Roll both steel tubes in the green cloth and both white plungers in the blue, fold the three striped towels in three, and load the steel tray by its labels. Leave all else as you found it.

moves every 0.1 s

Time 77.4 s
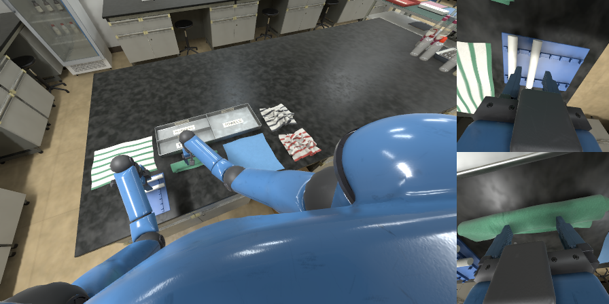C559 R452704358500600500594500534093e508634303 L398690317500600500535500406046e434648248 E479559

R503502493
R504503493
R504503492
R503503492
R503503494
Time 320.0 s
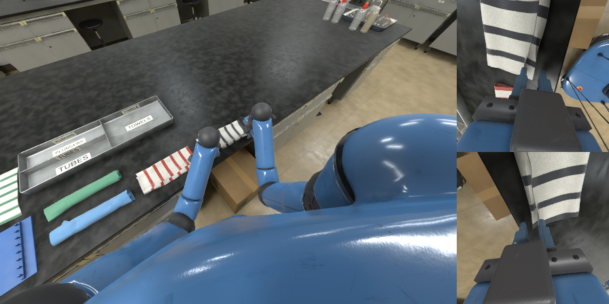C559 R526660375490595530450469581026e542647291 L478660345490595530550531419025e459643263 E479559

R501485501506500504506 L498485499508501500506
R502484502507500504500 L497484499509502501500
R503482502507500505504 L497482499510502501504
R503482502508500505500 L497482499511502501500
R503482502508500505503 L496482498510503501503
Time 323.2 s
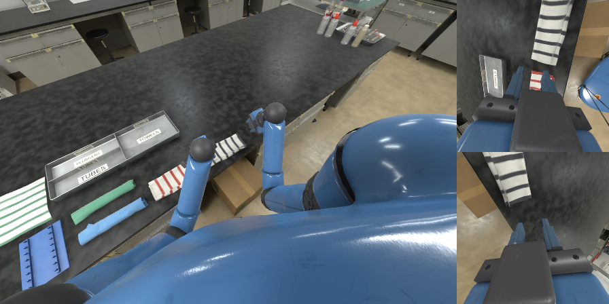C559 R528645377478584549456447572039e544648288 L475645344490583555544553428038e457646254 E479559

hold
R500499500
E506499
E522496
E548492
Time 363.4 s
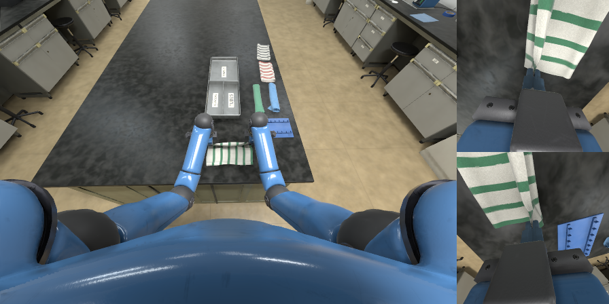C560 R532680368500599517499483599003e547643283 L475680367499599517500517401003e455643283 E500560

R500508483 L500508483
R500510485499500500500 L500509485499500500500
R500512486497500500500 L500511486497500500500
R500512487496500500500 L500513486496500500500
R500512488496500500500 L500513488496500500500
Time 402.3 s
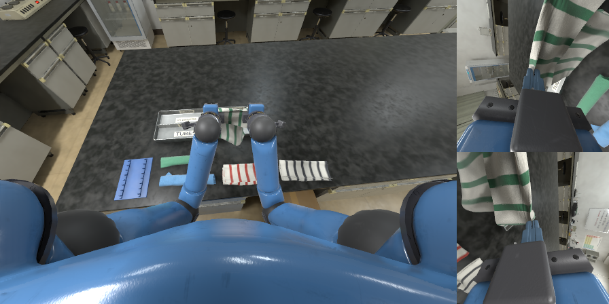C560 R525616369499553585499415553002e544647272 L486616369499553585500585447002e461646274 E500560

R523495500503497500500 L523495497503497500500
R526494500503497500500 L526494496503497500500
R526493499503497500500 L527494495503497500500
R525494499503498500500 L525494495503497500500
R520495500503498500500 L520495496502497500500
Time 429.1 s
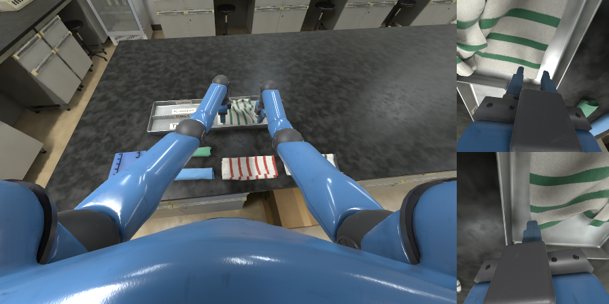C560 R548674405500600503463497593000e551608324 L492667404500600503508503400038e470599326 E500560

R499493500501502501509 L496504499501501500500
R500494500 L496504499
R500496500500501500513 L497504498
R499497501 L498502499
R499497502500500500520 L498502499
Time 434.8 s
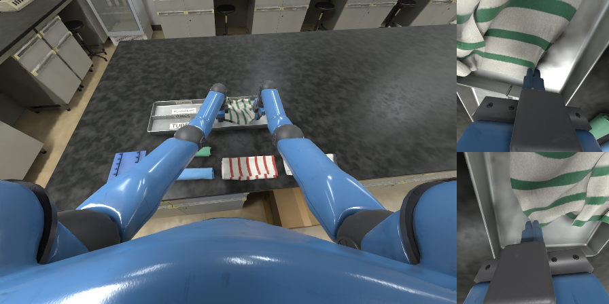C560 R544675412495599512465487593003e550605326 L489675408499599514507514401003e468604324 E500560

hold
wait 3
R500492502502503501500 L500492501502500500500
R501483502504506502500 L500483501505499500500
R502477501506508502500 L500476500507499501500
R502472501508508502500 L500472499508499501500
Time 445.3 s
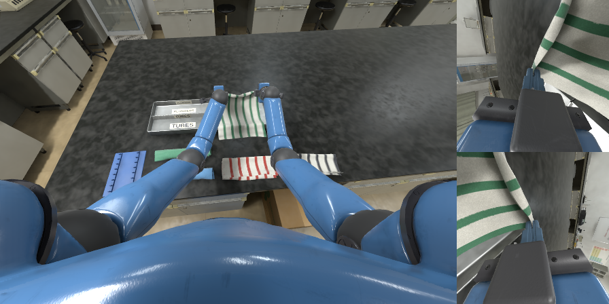C560 R544648441493556582496417556003e551622312 L487648436494556583505583445003e467621311 E500560

L500499499
hold
hold
hold
hold
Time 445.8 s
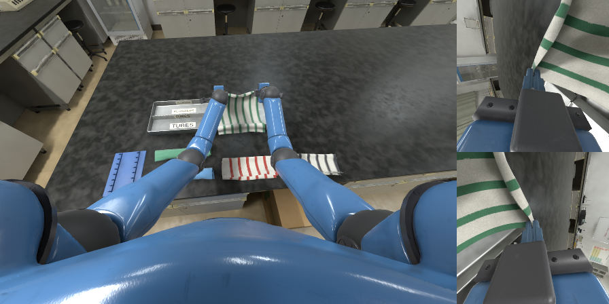C560 R544648441493556582496417556003e551622313 L487648436494556583504583445003e467621311 E500560

hold
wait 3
R500494500501500500500 L500494501501500500500
R500488501503500500500 L500488501502500500500
R500483502504500500500 L500483501503500501500
R500481501504500500500 L500481501504500501500
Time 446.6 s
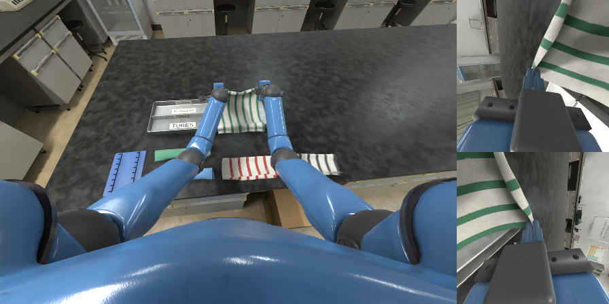C560 R544643441493553585496415552003e551623312 L487643436493553585504585447003e467621311 E500560

R500480501504500500500 L500480501504500500500
R500481501504500500500 L500480501504500500500
R500481501504500501500 L500481501504500500500
R500482500504500501500 L500483500504500500500
R500481500504500500500 L500482500504500501500
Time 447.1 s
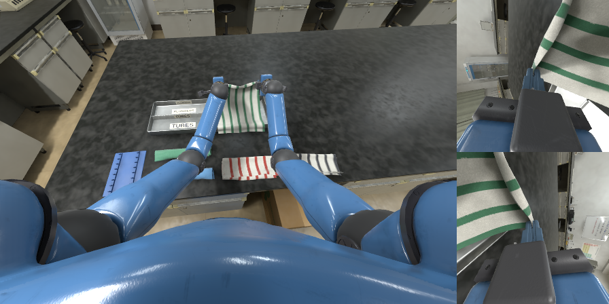C560 R544633442492546588496411546003e552623312 L487633437493546588504589454003e467622310 E500560

R500481499504500500500 L500482499504500501500
R500482499503500500500 L500482499504500500500
R500484499503500500500 L499484499503500500500
R500487499503500500500 L500487499503500500500
R500491499 L500490499
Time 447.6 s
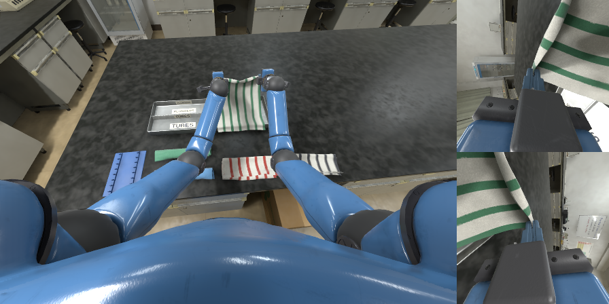C560 R544624441492541591496409541003e552624311 L487625436493541591503591459003e467622310 E500560

R500495499501500501500
L500497500
L500499500
hold
hold
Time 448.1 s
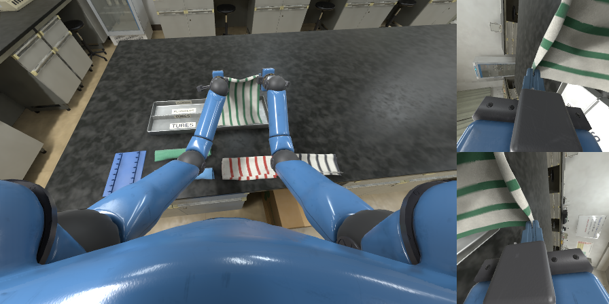C560 R544624441492541591497409541003e552624311 L487624436493541591503591459003e467622310 E500560

hold
hold
hold
hold
hold
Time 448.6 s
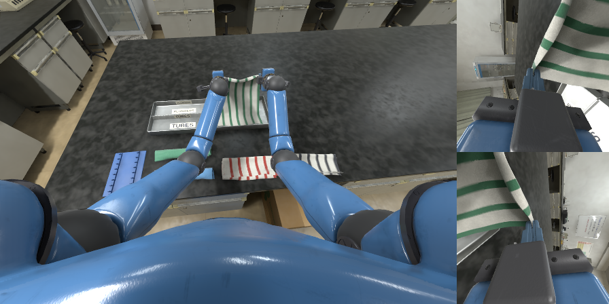C560 R544624441492541591497409541003e552624311 L487624436493541591503591459003e467622310 E500560

hold
R500499500
hold
hold
hold
hold
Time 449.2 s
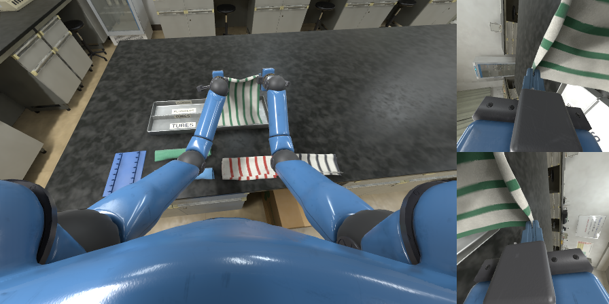C560 R544624441492541591497409541003e552624311 L487624436493541591503591459003e467622310 E500560

R500492500502500500500 L500492500502500500500
R500484501 L500484501503500501500
R500483501502500500500 L500482501503500501500
R500486499502500500500 L500486499
R500493493 L500493493
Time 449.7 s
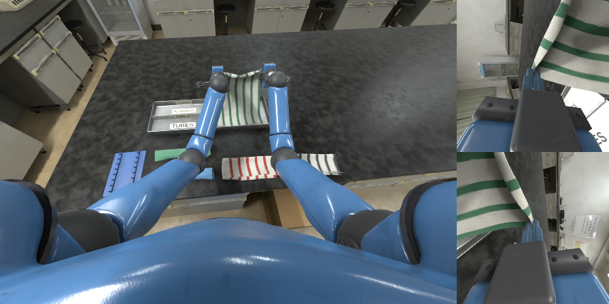C560 R544617441492538592497407538003e552623312 L487617436493538592503593462003e467621311 E500560

R501499486499500500500 L501499486499500500500
R502503479497500500500 L502504479497500499500
R502506476496500500500 L502506476496499499500
R502509477496500499500 L502509477496499500500
R502512479495500499500 L502511479495500500500
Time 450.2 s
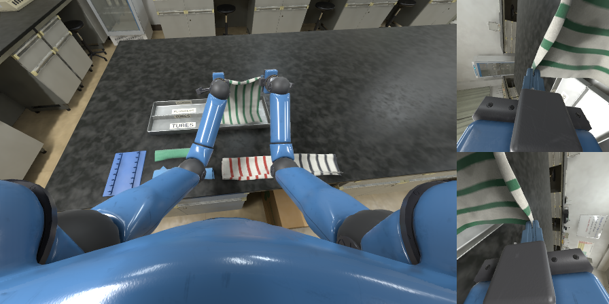C560 R545620430492544590496410544003e552629306 L488620425492543590503590457003e467627305 E500560

R502514481494500500500 L501514481494500500500
R502515482493500500500 L501515481493500499500
R501516482492500499500 L502516481492500499500
R501516481492500499500 L502517481492500500500
R501516481492500499500 L502517482492500499500
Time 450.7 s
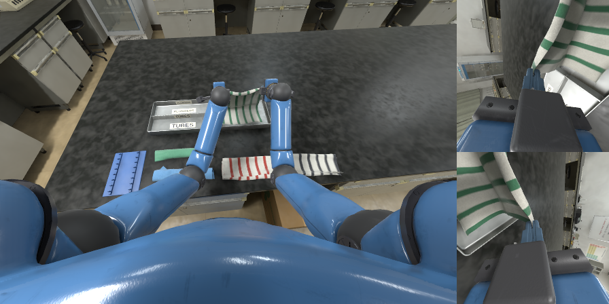C560 R546629419493556583495417555003e552633301 L489629414493555583504583445003e467631299 E500560

R502518482491500499500 L502518482491500499500
R502518483490500499500 L501517483490500499500
R502518483490500499500 L501517483490500499500
R501517484490500499500 L501517484490500499500
R501516484490500499500 L501517484490500499500
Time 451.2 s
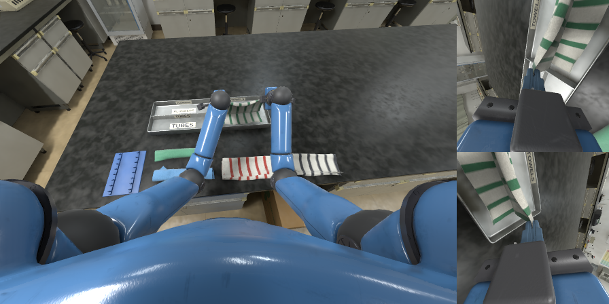C560 R547639410494570572494428569003e552635298 L490639405494569572506572431003e466633297 E500560

R501516484490500499500 L501516484490500499500
R501517484490500499500 L501516484489500500500
R501516485489500499500 L502516485489500499500
R501515485488500499500 L502516486489500499500
R501514486489500500500 L501515486489500499500
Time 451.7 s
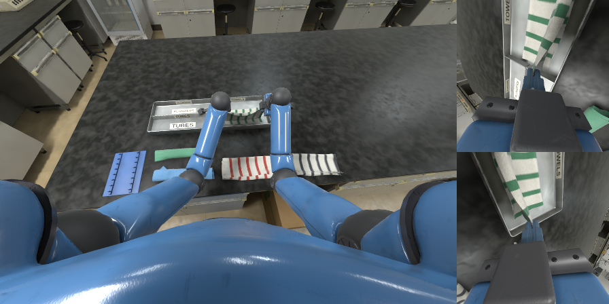C560 R548648402495583556493444582003e552635297 L490648397495582556507557418003e466634297 E500560

R501513488491500500500 L500512487490500499500
R501510490492500499500 L500510490492500499500
R501507492494500499500 L501507493494500500500
R500504496496500500500 L501504496
L500501498499500500500
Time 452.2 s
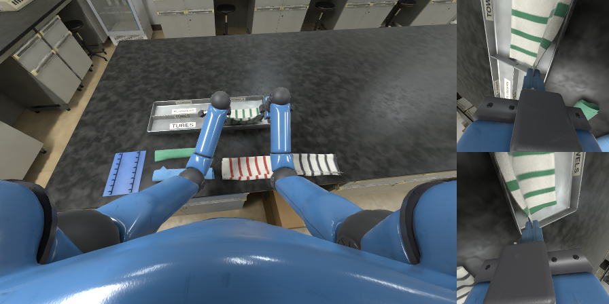C560 R548652398496588546493453588003e552635298 L491652393496588547507547412003e466633297 E500560

hold
L500499500
hold
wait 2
R500500502499500499500 L500501502498500500500
R499501504497500499500 L499501504497500500500
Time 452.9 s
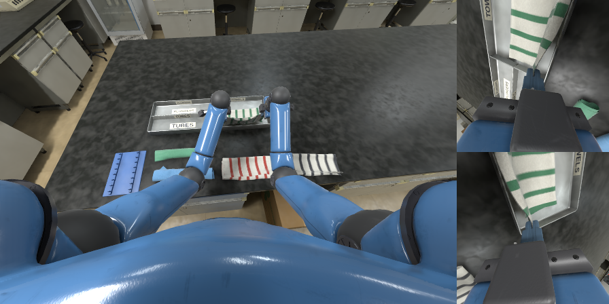C560 R548652399496589545492454589003e552634299 L491652394496589546507546411003e466633298 E500560

R498502507496500500500 L498502507496500499500
R499503508495500500500 L498503508495500499500
R499503509495500500500 L498504509495500500500
R498504509495500499500 L499504510495500500500
R498505510496500499500 L499504510495500499500
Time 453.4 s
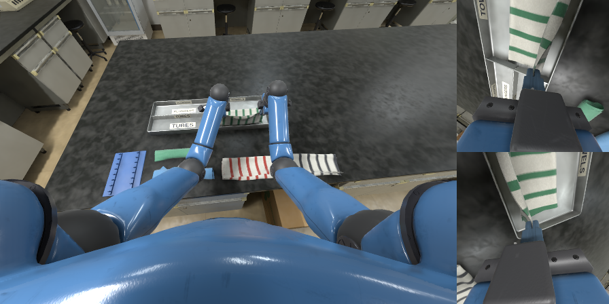C560 R547654403497593537492463593003e552629306 L490654398497593537507537408003e467627305 E500560

R498505511496500500500 L498505511496500499500
R499507512495500500500 L498507512496500499500
R499509514495501499500 L498509514495500500500
R499510514496500499500 L498510514495500500500
R498510513497500500500 L499510513496500499500
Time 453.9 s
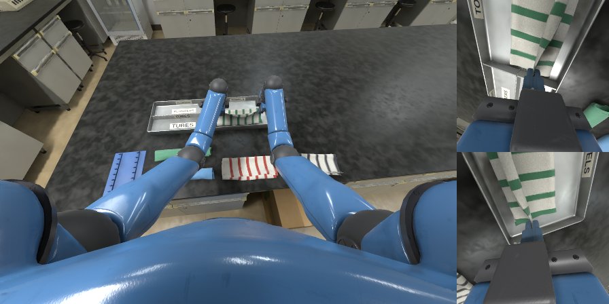C560 R546659410498596529492471595003e551620314 L489659406497596529508529405003e467619313 E500560

R499510511497500500500 L499510510497500499500
R499510509497500500500 L499510509497500500500
R499510508497500500500 L499510508497500500500
R499510507497500500500 L499511508498500500500
R499510507498500499500 L500511507498500500500
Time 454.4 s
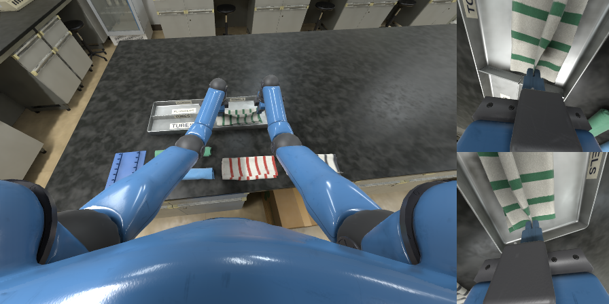C560 R546665415498597523492477597003e551612321 L488665411498597524508524403003e467611319 E500560

R500510506499500499500 L500510506
R500509505499500500500 L500508505499500499500
R500507504 L499507504
R499506504 L499506504
R499506503 L500507503
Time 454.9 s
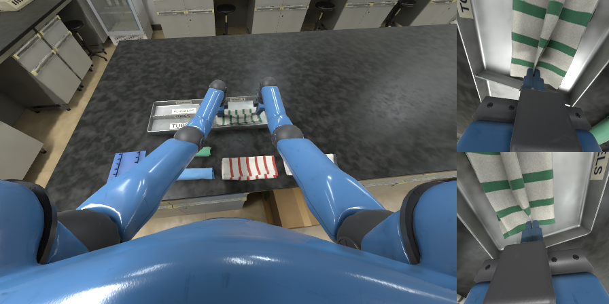C560 R545670418498597522492478597003e550605325 L488670413499597522508522403003e468604323 E500560

R500505502 L500505503
R500503502 L500503502
R500501501
hold
hold
hold
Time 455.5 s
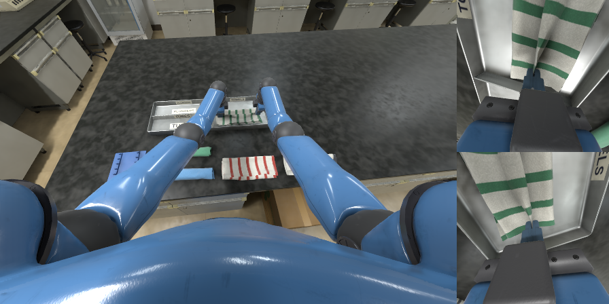C560 R545671419498597523492477597003e550603327 L488671414499597523508523403003e468602325 E500560

R500501501500500500510 L500500501500500501510
R500501502501500500512 L500500502501500501512
R500500502 L500499502
R500500502501500500519 L499500502501500500519
R500499503502500500500 L499499503502500500500
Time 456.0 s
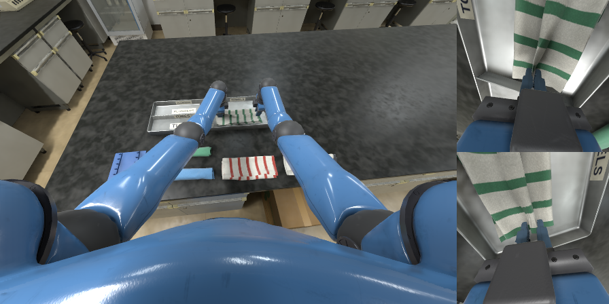C560 R545671420498597524492476597022e550602327 L488671415498597524508524403014e468601325 E500560

R500499504502500500506 L500500503502500500514
R499499504 L500499503
R499499503501500501500 L500499504502500500500
R499499503502500501500 L500499504
R500499503 L500500503501500500500
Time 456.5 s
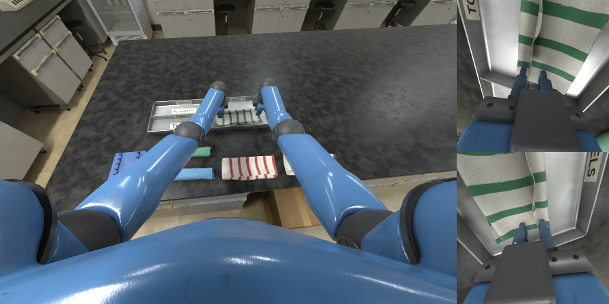C560 R545671422497596527492473596028e550601327 L488671417498596527508527404028e468600325 E500560

R500499503501500500500 L500499503501500500500
R499499503501500500503 L500499503501500500503
R498499503501500500500 L501498503501500500500
R498498503 L502498503501500500500
R498498502501500500500 L502499502
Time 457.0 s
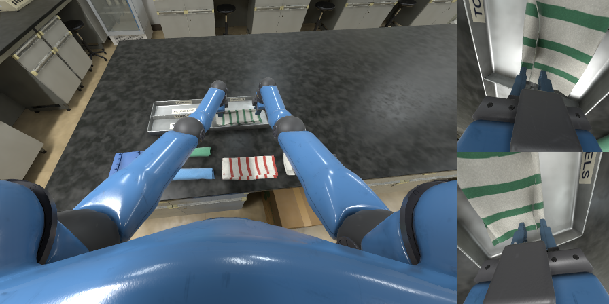C560 R545671424497596528492472596031e550598329 L488671419498596529508529405028e469597327 E500560

R498499501
hold
L500499500
hold
hold
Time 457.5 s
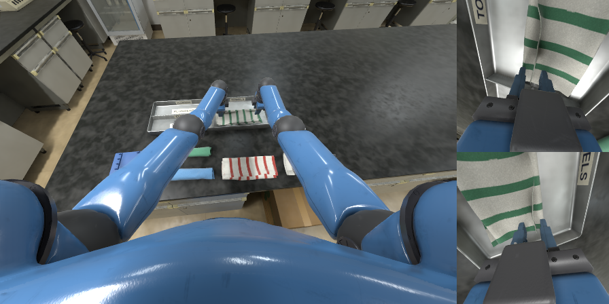C560 R544671424497596529492471595031e550598329 L489670419498596529508529405031e469595328 E500560

hold
hold
R500489499502501500500 L501490499502500500500
R500478497503501500500 L501479498503499500500
R500474494503501501500 L501474494504498500500
R500473493503502501500 L502473492504498500500
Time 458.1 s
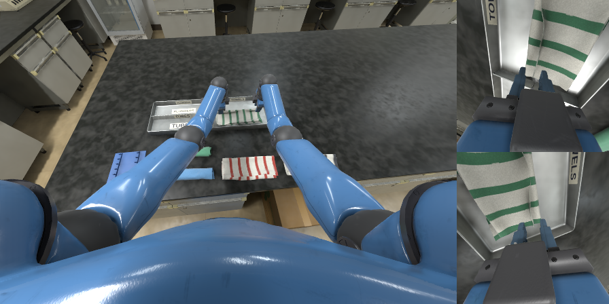C560 R544663423497595532494468594031e550607324 L489663418497594533509533406031e468606322 E500560

R501480489502504501500 L502481489502497499500
R502488487501505502500 L502487488501495498500
R502493484500507503500 L502492484500492497500
R503493480500510503503 L502493479500490496503
R504493475499512504500 L502494474500488496500
